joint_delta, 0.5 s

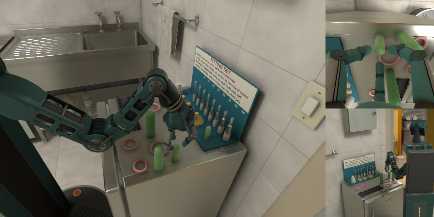R joints -23 39 103 -11 -103 -169, 548 175 108, 0 0 -100, -100 -10 0, 36, tips 0 -27 152, 23 13 153, -23 13 152. Torso joints 613. Base. Camera 600 -256 588, -19 77 -61, 97 25 2

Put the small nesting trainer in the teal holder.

R500459482502558512501t500500500i500500500m500500500 B500500500
